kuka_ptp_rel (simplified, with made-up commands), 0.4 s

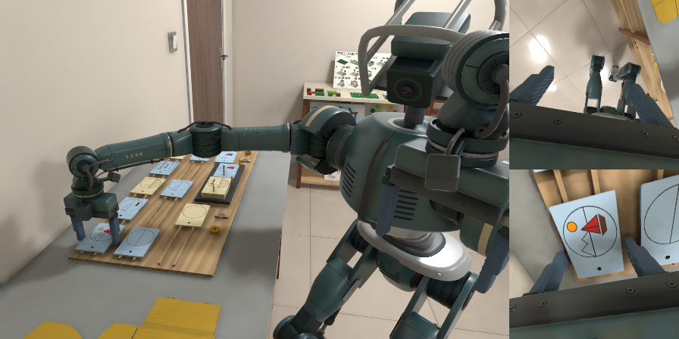R joints 88 39 -87 35 -91 89 -49, 603 -449 28, 1 1 -100, -71 71 0, 84. L joints -26 135 60 104 135 -100 51, 357 215 309, 0 0 -100, 0 -100 0, 110. Torso joints 253. Base. Camera 717 336 560, -55 -71 -43, -79 61 2

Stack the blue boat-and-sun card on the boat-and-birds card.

R: GRIP(43.6)
